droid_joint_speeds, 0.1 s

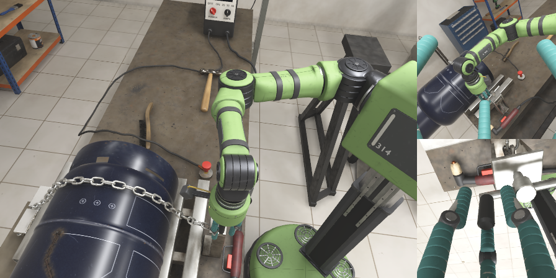R joints 84 36 -80 90 -96 97 77, 523 -164 1098, 2 -1 -100, -40 -92 0, 36. L joints 69 44 -8 121 -58 67 6, 336 83 1503, 9 -99 -7, -99 -9 8, 102. Torso joints 857. Camera 776 39 1765, -45 -50 -74, -78 62 6

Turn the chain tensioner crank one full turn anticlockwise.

[0.11, 0.06, 0.10, 0.11, 0.10, 0.08, 0.06, 0.59, 0.00, 0.00, 0.00, 0.01, 0.00, 0.00, 0.01, 0.00, 0.001]
